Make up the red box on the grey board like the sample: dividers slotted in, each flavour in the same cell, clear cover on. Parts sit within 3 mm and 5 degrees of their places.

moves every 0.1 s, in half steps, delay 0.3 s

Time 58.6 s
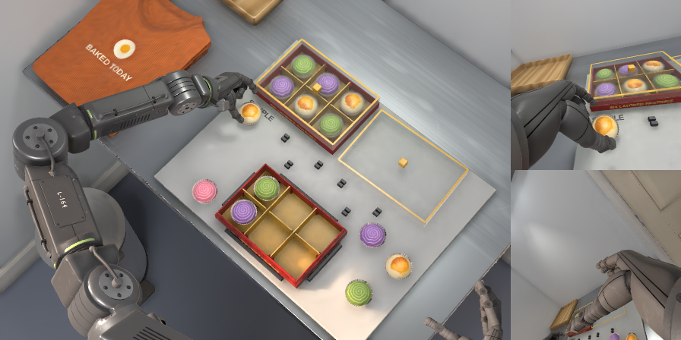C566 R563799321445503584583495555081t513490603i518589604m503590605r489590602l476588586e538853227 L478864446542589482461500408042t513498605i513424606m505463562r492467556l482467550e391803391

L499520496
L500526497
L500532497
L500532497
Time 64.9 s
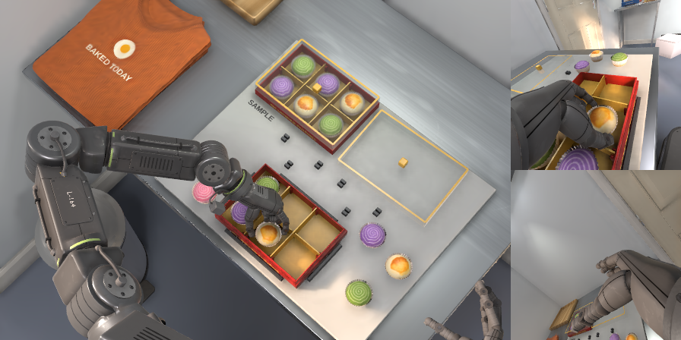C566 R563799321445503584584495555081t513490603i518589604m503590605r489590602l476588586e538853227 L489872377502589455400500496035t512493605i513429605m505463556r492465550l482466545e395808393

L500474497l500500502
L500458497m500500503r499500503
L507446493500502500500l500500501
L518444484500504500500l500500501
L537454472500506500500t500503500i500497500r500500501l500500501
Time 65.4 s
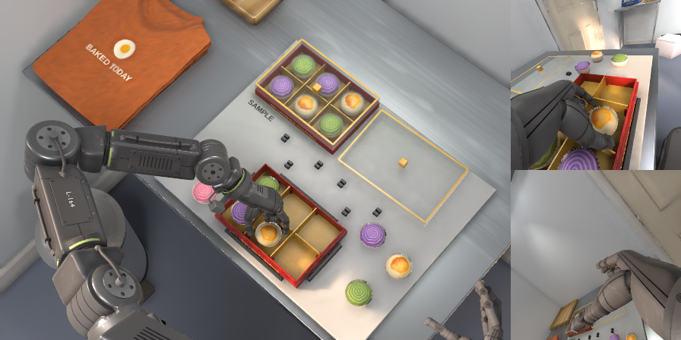C566 R563799321445503584583495555081t513490603i518589604m503590605r489590602l476588586e538853227 L489870377502589455400500496037t512495605i513427605m505463561r492465552l482466547e394807392

L558472456499508501500
L576488443500510500500r500501501
L590500435500512500500i500499500
L596506429500514500500
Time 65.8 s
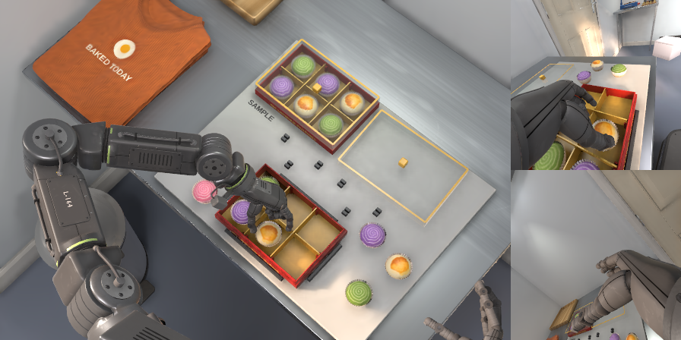C566 R563799321445503584584495555081t513490603i518589604m503590605r489590602l476588586e538853227 L491861375501589455400500498038t512495605i513426605m505464562r491465554l482466549e395806393

L599510426500514500500e615550509
L599510426501514499500
L599510426501512499500
L593510429500512497500
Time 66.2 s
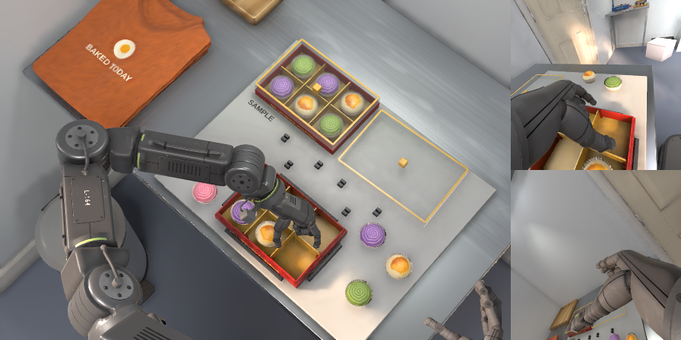C566 R563799321445503584584495555081t513490603i518589604m503590605r489590602l476588586e538853227 L505861365497589455400499505042t512498605i513424605m505463562r491466555l481466549e409815396

L587510435499512499500
L570508446500510500500
L551506460501506499500
L531502474501504499500
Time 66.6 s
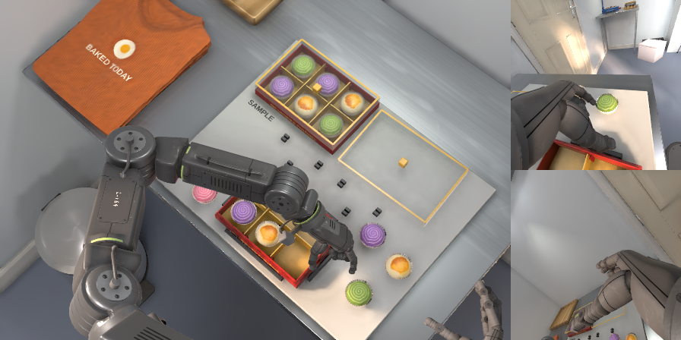C566 R564799321445503584584495555081t513490603i518589604m503590605r489590602l476588586e538853227 L522863353494589455401499513042t512498605i513424605m505463562r491466555l481466549e429822396

hold
hold
hold
hold
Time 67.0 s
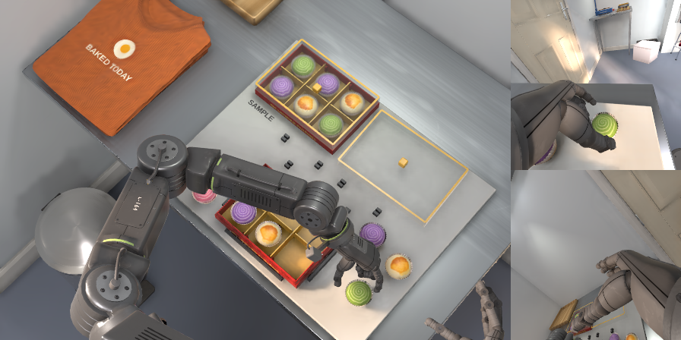C566 R564799321445503584584495555081t513490603i518589604m503590605r489590602l476588586e538853227 L532864346492589455402499517042t512498605i513424605m505463562r491466555l481466549e441826393

hold
hold
L499500501
hold
hold
L497500500
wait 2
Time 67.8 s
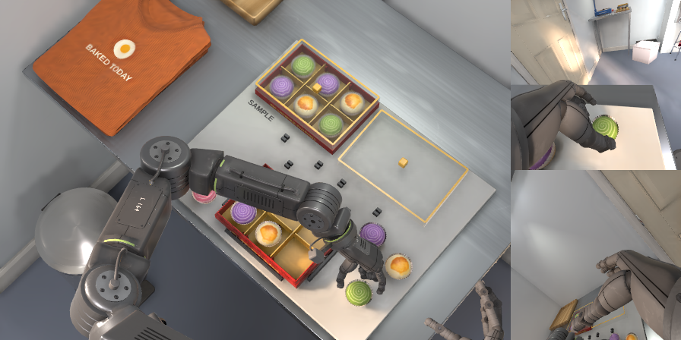C566 R564799321445503584584495555081t513490603i518589604m503590605r489590602l476588586e538853227 L533864346492589456402500518042t512498605i513424605m505463562r491466555l481466549e442826393

hold
L499502499
L499510499
L499520499
L496528499
L496532499
L496532499
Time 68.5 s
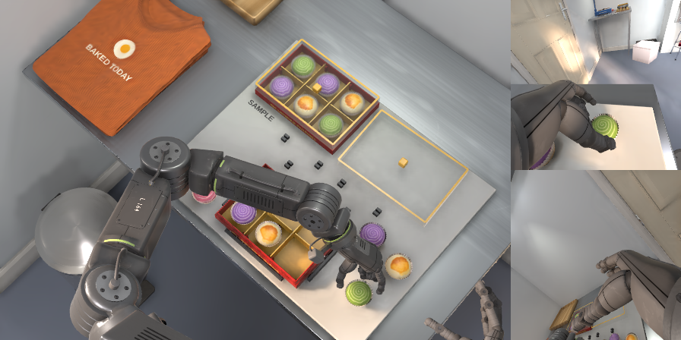C566 R564799321445503584584495555081t513490603i518589604m503590605r489590602l476588586e538853227 L533865346492589455402500518042t512498605i513424605m505463562r491466555l481466549e442826393

L499526499
L499516499t500499500i500502500l501501501
L499510499t500497500i500504500
L499506499i500504500
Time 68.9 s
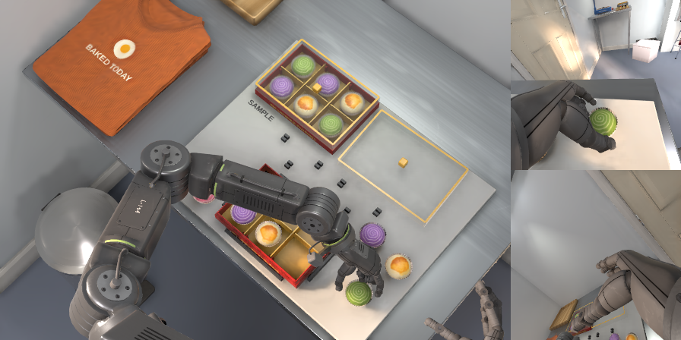C566 R564799321445503584584495555081t513490603i518589604m503590605r489590602l476588586e538853227 L532870346492589455402500518042t512498605i513424605m505463562r491466555l481466549e442829392

L499504499t500497500i500504500
Lt500497500i500504500
Li500505500
Lt500497500i500505500
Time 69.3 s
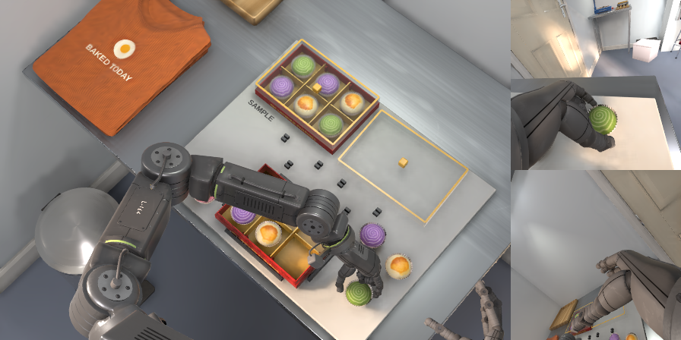C566 R564799321445503584584495555081t513490603i518589604m503590605r489590602l476588586e538853227 L533872346492589455402500518038t513495605i513427605m505463562r491466555l482467550e442830391

Lt500501500i500501500
Lt500496500i500505500m500500499r500500499l500500499
Lt501495500m500500497r500500497l500500498
Lt501494500i501505500
L499496499t501493500i501505500m500500497l501500498
L499488499i501506499m500500497r500500498l501500498
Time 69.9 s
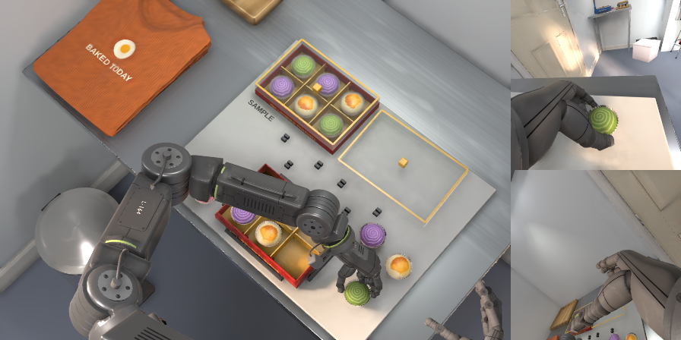C566 R564799321445503584584495555081t513490603i518589604m503590605r489590602l476588586e538853227 L533873346492589456402500518034t512494605i512432606m505463561r491466555l482467549e442830391

L497472500t500494499
L496456501499498499500m500500498r500499498l500499498
L486444506e487472516
L470442516500494500500
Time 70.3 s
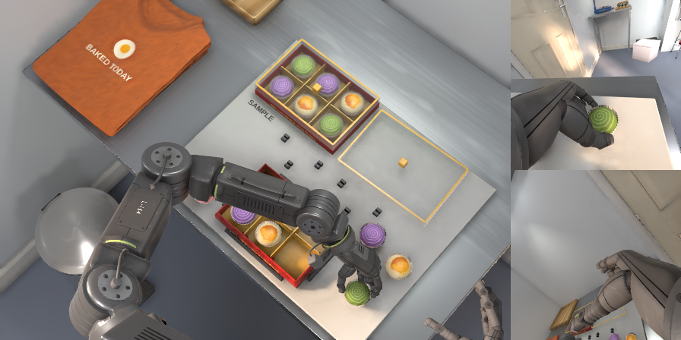C566 R564799321445503584583495555081t513490603i518589604m503590605r489590602l476588586e538853227 L533872346492589456402500518032t513492605i513433605m505463557r491466552l482467547e442830391

L446450531500490500500
L422466547500486500500
L403482558500482500500
L389494564500480500500
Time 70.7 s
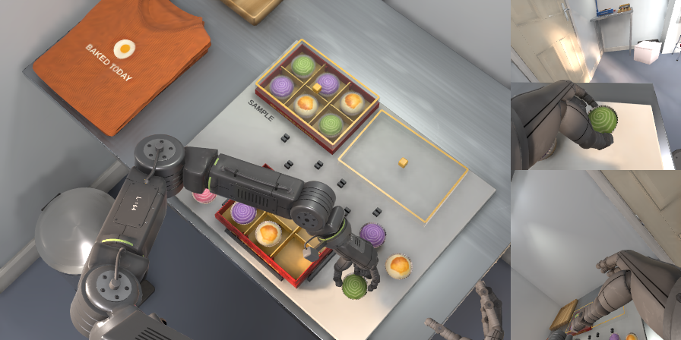C566 R564799321445503584583495555081t513490603i518589604m503590605r489590602l476588586e538854227 L530863347493589455401500516031t513492604i513433605m505463556r491465550l482466545e439826393

L391502564500480500500
L403506556500482503500
L427510543500486503500
L451512527500490503500
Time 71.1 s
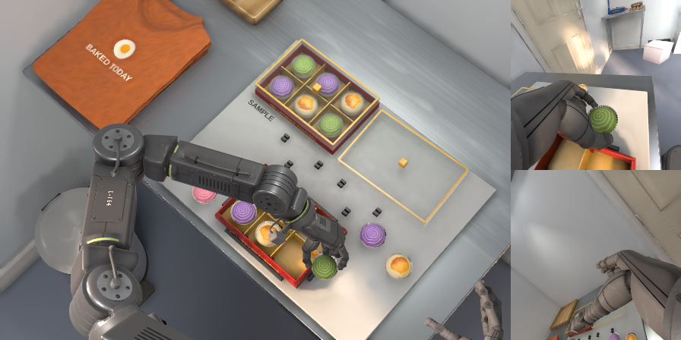C566 R563799321445503584583495555081t513490603i518589604m503590605r489590602l476588586e538854227 L514860357498589455400501505031t513492604i513433605m505463556r491465550l482466545e422820397

L472510514
L487504507500498500500
hold
hold
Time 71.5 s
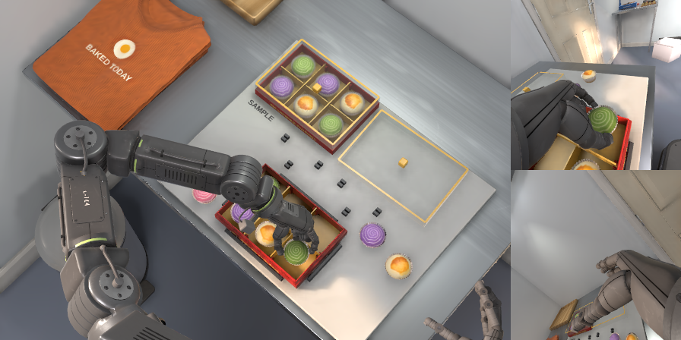C566 R563799321445503584583495555081t513490603i518589604m503590605r489590602l476588586e538854227 L502862364501589455400500497031t513492604i513433605m505463556r491465550l482466545e406814396

L499500499
hold
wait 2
L500498497
hold
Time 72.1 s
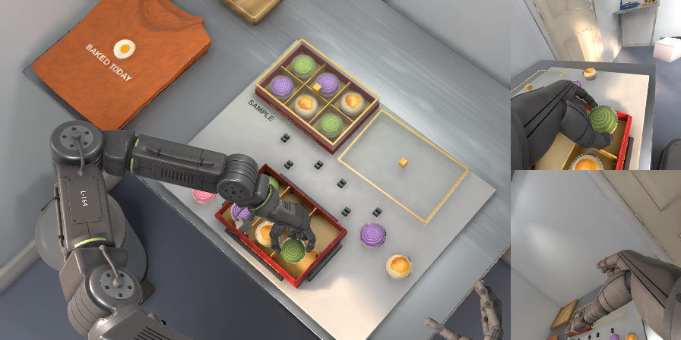C566 R563799321445503584583495555081t513490603i518589604m503590605r489590602l476588586e538854227 L501863365502589455400500496031t513492604i513433605m505463556r491465550l482466545e404813395

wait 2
L500502497
L501508496
L501516496
L501524496
L501530499
L500534497t502495500i500505500r500499499
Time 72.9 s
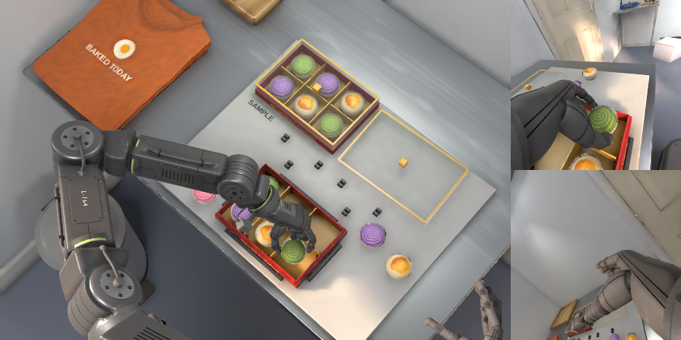C566 R563799321445503584584495555081t513490603i518589604m503590605r489590602l476588586e538854227 L502863365501589455400500496031t513492604i513433605m505463556r491465550l482466545e405814395

L499532499
L499526499t501496500i500504500
L499516499t499499500i500501500r500501500
L499510499t499501500i500499500r500501501
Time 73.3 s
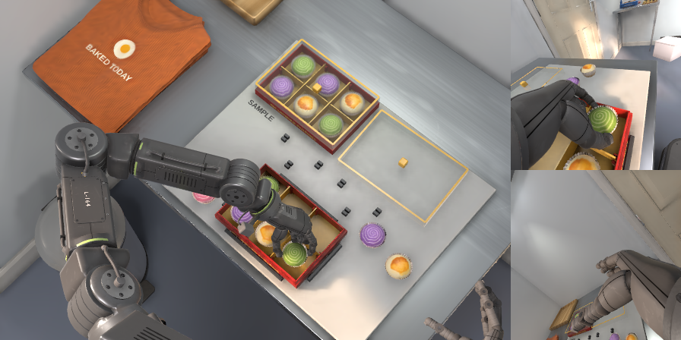C566 R564799321445503584584495555081t513490603i518589604m503590605r489590602l476588586e538854227 L502868364501589455400500497031t513492604i513433605m505463556r491465550l482466545e405816395

Lt499501500i500499500
Lt500502500i501498500
Lt500503500i501497500
Lt500504500i500496500
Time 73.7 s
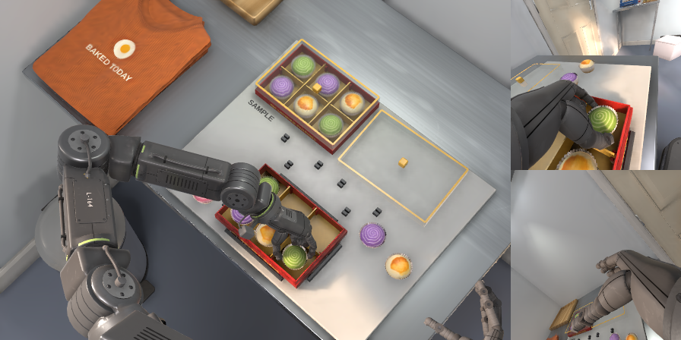C566 R563799321445503584584495555081t513490603i518589604m503590605r489590602l476588586e538854227 L502872364501589455400500496032t513492604i513432605m505463556r492465550l482466545e406817395

Lt500502500m500500502r500500501l500500501
Lt499500500i499498500m500500504r500500502l500501502
L500494497t500499500m500500505r500500503l501502502
L500486497i500499500m500500504l501501502
L500472497
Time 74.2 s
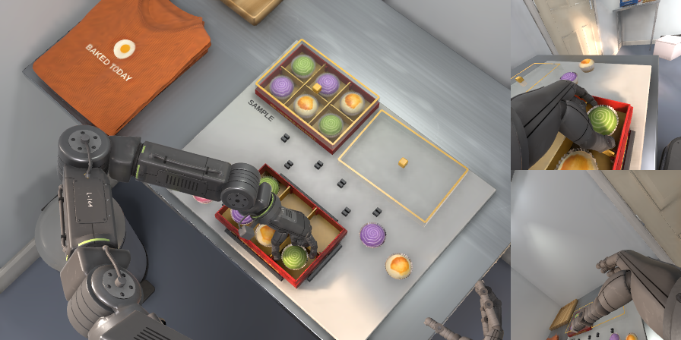C566 R563799321445503584584495555081t513490603i518589604m503590605r489590602l476588586e538854227 L502872365501589455400500496038t513496604i513428605m505463556r492466550l482466545e406817395

L501454499r500500502l500500501
L513444496m500500501l500500501
L531442494500498500500l500500501e527488510
L559456491500496500500t500503500i500497500l500500501e554506511
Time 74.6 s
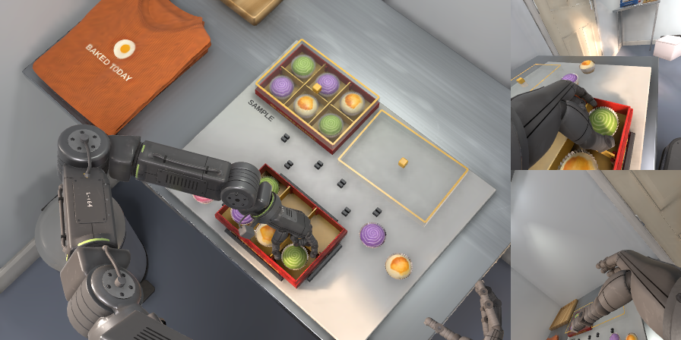C566 R564799321445503584583495555081t513490603i518589604m503590605r489590602l476588586e538854227 L502870364502589455400500496038t513495604i513427605m505464561r492466553l482468548e406816395

L588474488500494500500l500500501
L610492485500494500500
L624504482500492500500i500499500
L631512484501492499500
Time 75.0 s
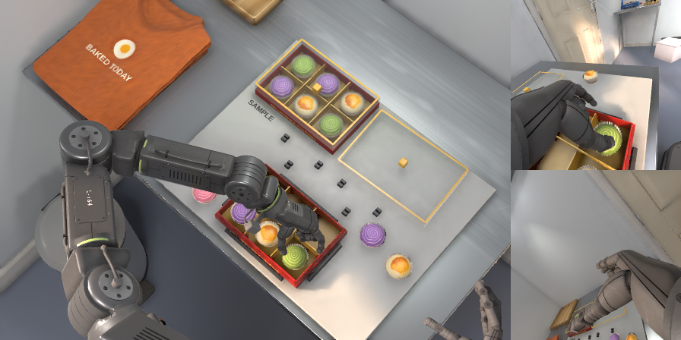C566 R563799321445503584584495555081t513490603i518589604m503590605r489590602l476588586e538854227 L507861364502589455400500495039t513496604i513426605m505464562r492466555l482468549e409815396

L634514481501490499500
L630514482501490499500
L619512483501492499500
L598510487501494499500
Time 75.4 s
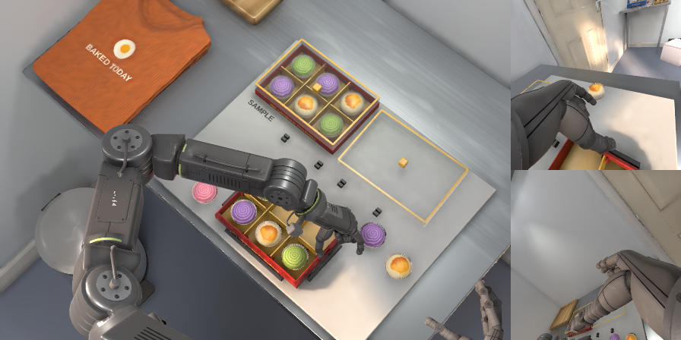C566 R564799321445503584584495555081t513490603i518589604m503590605r489590602l476588586e538853227 L526861362503589454400499492042t513498604i513424605m505464562r492466555l482468550e428821396

L571506491501494499500
L542504494
L520502497
hold
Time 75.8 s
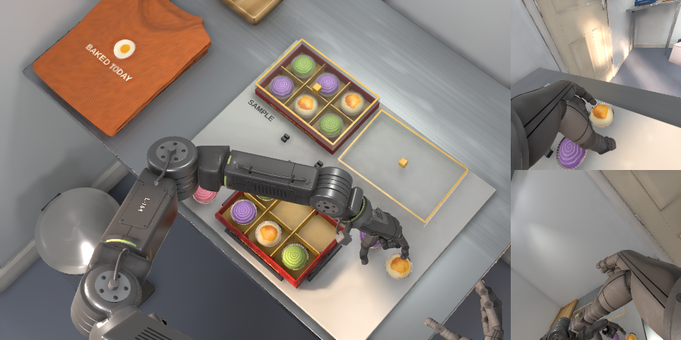C566 R564799321445503584584495555081t513490603i518589604m503590605r489590602l476588586e538854227 L547863360505589455401499488043t513499604i513424605m505464562r492466555l482468550e448826391

L501500499
hold
hold
L499504499
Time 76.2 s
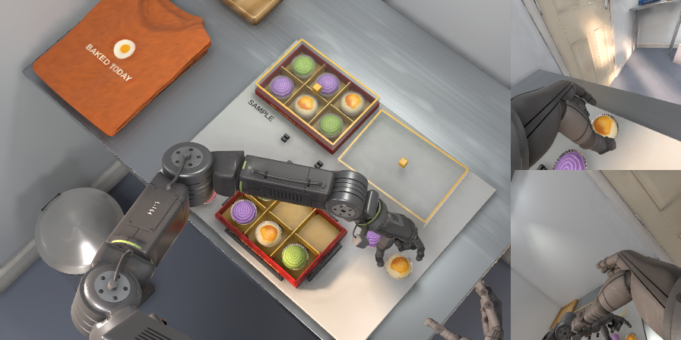C566 R564799321445503584584495555081t513490603i518589604m503590605r489590602l476588586e538854227 L553864359506589455401499486043t513499604i513424605m505464562r492466555l482468550e453826389

L497510500
L497520500500500497500e499504499
L497528500
L497532500
L497532497
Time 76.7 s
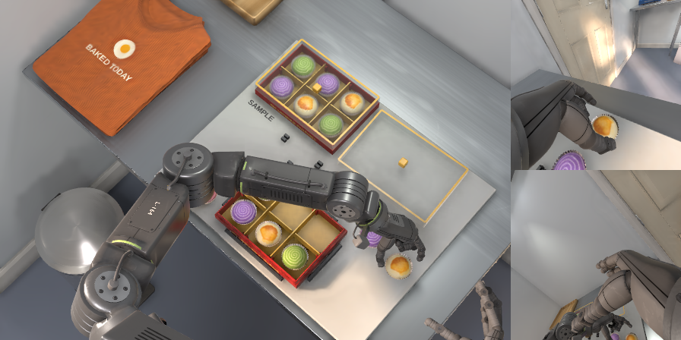C566 R564799321445503584584495555081t513490603i518589604m503590605r489590602l476588586e538854227 L553865359506589455401500486043t513499604i513424605m505464562r492466555l482468550e453827389

L497526497
L499518499t500496500i500503500
L499510499t500494500i500505500
L497506500t500494500i500505500
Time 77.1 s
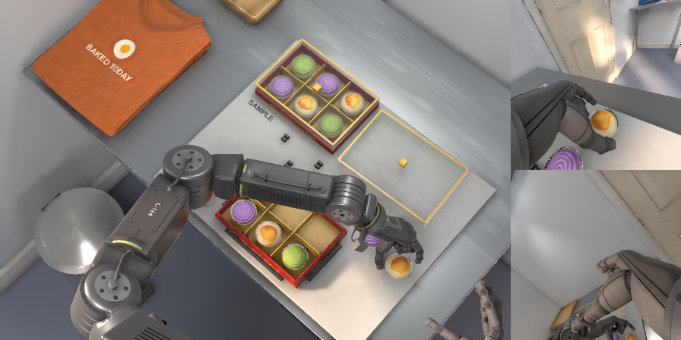C566 R564799321445503584584495555081t513490603i518589604m503590605r489590602l476588586e538853227 L553870359507589455401501486043t513499604i513424605m505464562r492466555l482468550e452828389

L497504500t500495500i500505500
Lt500496500i500505500
Lt500500501i500501500
L499500499t500495500i500505500m500500499r500500499l500499499
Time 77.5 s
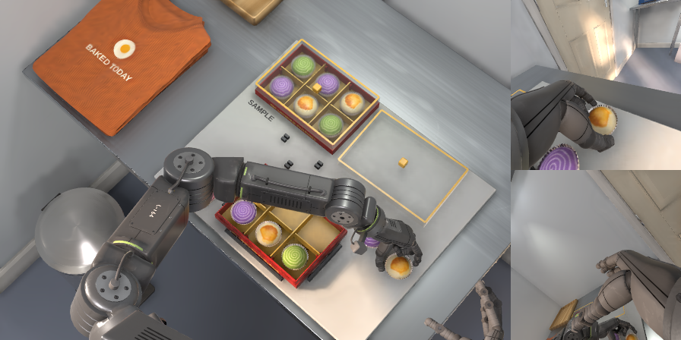C566 R564799321445503584584495555081t513490603i518589604m503590605r489590602l476588586e538853227 L553873359507589455401501486035t513494604i513428605m505464562r492466555l482468550e452829388

Li500506500m500500497r500500498l501499498
Lt500494500
Lt500494500i500506500m500500497r500500498l501500498
Lt500493500m500500497r500500498l500500498
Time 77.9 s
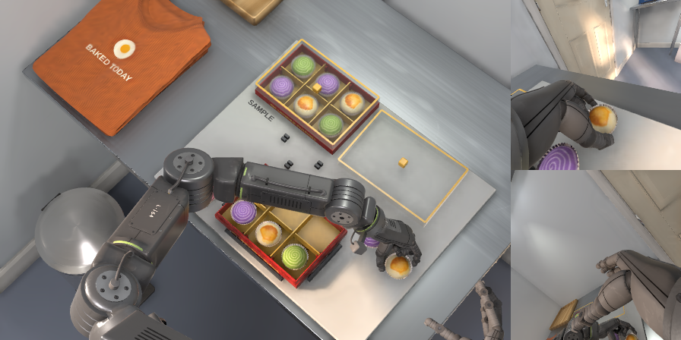C566 R564799321445503584584495555081t513490603i518589604m503590605r489590602l476588586e538853227 L553873359507589455401501486033t513492605i513430605m505464562r492466555l482467549e452829388

L499496499i500506500r500500498l500500498
L499488499m500500498r500500498
L497474500
L497456500
L489446503
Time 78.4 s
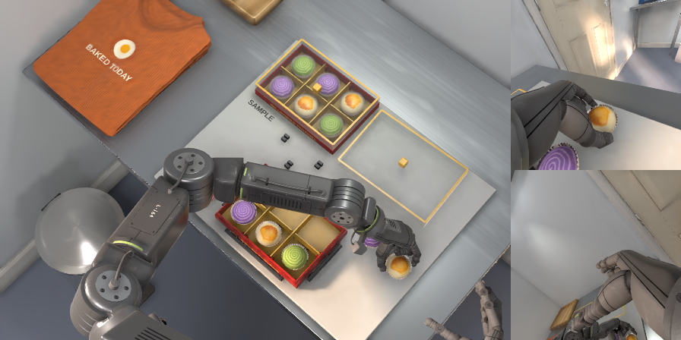C566 R564799321445503584583495555081t513490603i518589604m503590605r489590602l476588586e538853227 L553873359507589455401501486031t513491605i512431606m505463557r492466552l482467546e452829388

L476442510500502500500
L455450520500504500500
L429464534500506500500
L407478543500508500500
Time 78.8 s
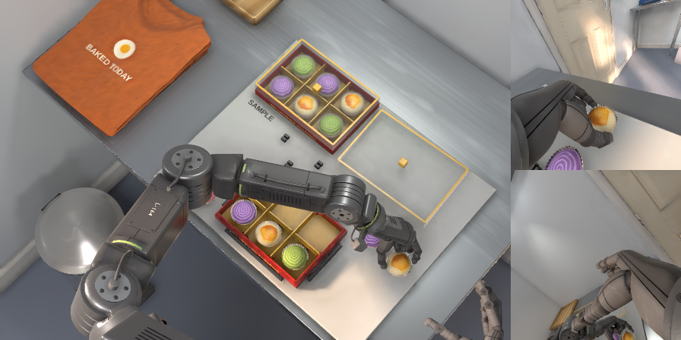C566 R564799321445503584583495555081t513490603i518589604m503590605r489590602l476588586e538853227 L552867359507589455401501486031t513490605i512431606m505463556r492466550l482467546e452827389

L391488550499508501500
L386496553499510501500
L384500554499510501500e393472517
L391504550499510501500
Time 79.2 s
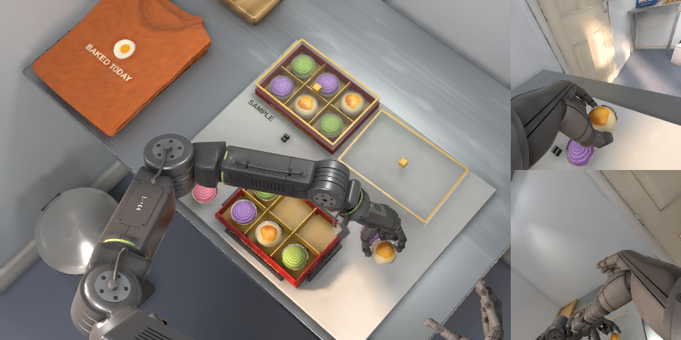C566 R564799321445503584583495555081t513490603i518589604m503590605r489590602l476588586e538853227 L543861364506589455401501488030t513490605i512431606m505463556r492466550l482467546e442824393

L405508544500508500500
L428510533
L453512521501504501500
L475508511
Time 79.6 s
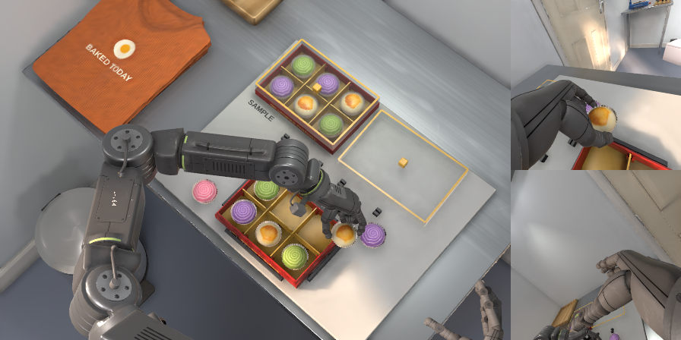C566 R563799321445503584583495555081t513490603i518589604m503590605r489590602l476588586e538853227 L524861373503589455400501493030t513490605i512431606m505463556r492466550l482467546e424820397

L487506504
hold
hold
hold
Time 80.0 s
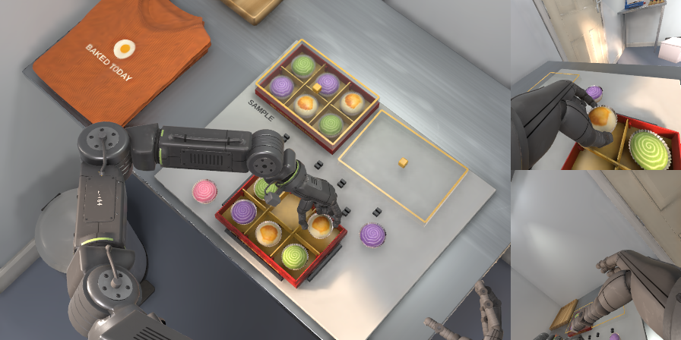C566 R563799321445503584583495555081t513490603i518589604m503590605r489590602l476588586e538853227 L514862377502589455400500496030t513490605i512432606m505463556r492466550l482467546e416818397

L500502497
L500506497
L500516497
L497524497
L497530497t499495499i501506499m500499499r500499499l500499499
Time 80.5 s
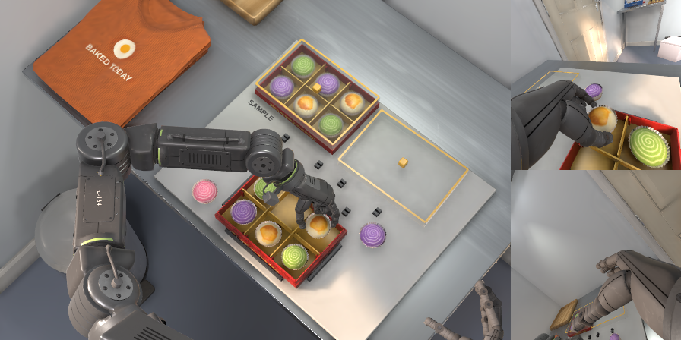C566 R563799321445503584583495555081t513490603i518589604m503590605r489590602l476588586e538853227 L514863378502589455400500496030t513490605i512432606m505463556r492466550l482467546e415818396

L497532497
L499530499
L499524499500500500500t500496500i501504500
L499516499t500498500i500501500
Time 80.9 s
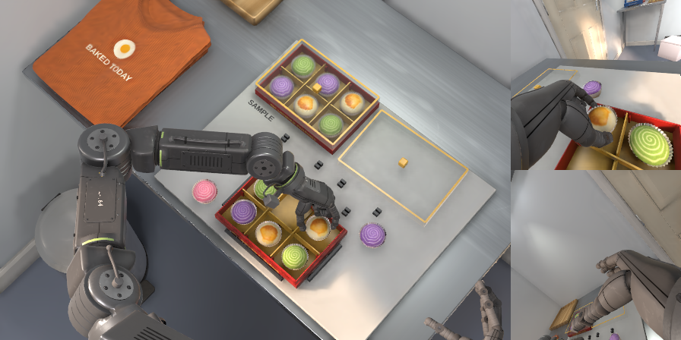C566 R564799321445503584583495555081t513490603i518589604m503590605r489590602l476588586e538853227 L514867378502589455400500496030t512490605i512432605m505463556r492466550l482466545e415819396

L500508497t501500500i500499500
Lt501501500i500499500
L499500499t501502500i500498500
Lt500503500i500498500
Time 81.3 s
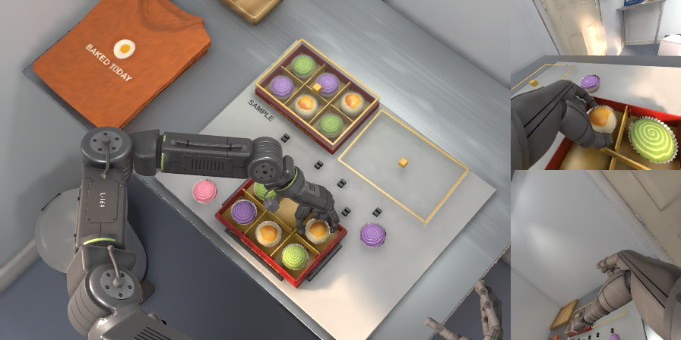C566 R564799321445503584584495555081t513490603i518589604m503590605r489590602l476588586e538853227 L514871378501589455400500496031t511491604i513432605m505462555r492465550l482466545e416821396

Lt500504500i500497500
Lt500502500
Li500498500m500501503r500501502l500500501
Lm500501504r500501504l500500503
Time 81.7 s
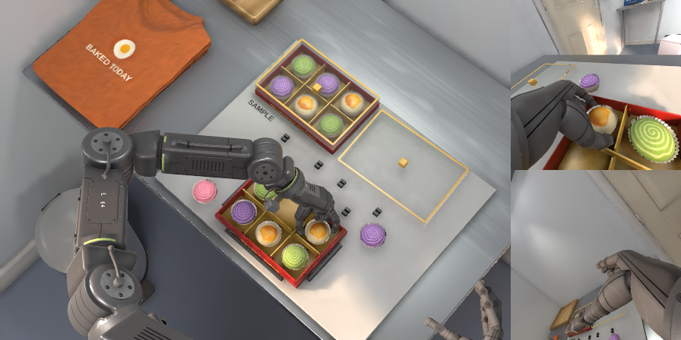C566 R564799321445503584584495555081t513490603i518589604m503590605r489590602l476588586e538853227 L514872377501589455400500496035t512493604i513429605m505462555r492465550l482466545e416821396

L500494497m500500505
L500486497m500500504r500500503l500500502
L500472497l500500501
L501454499r500500502l500500501
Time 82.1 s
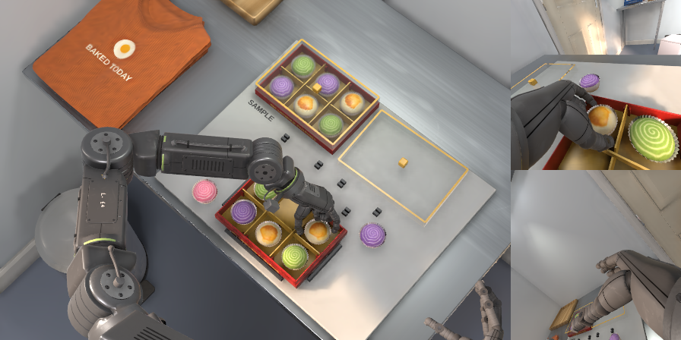C566 R564799321445503584584495555081t513490603i518589604m503590605r489590602l476588586e538853227 L514872378501589455400500496038t512495604i513427605m505463558r492466552l482466546e416821396

L513446499500496500500m500500501
L531446497500492500500l501501502
L558462493500486500500t500503500i500497500
L586482490500480500500l500501501
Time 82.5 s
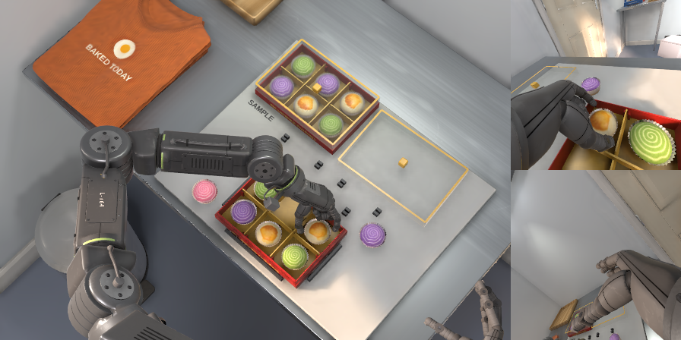C566 R563799321445503584583495555081t513490603i518589604m503590605r489590602l476588586e538853227 L514868377501589455400500496038t512495604i513427605m505463562r492466555l482466548e416820396

L600502490500476500500e589518495
L605512488500474500500i500499500e590518491
L590514491501478499500
L568512491501482499500
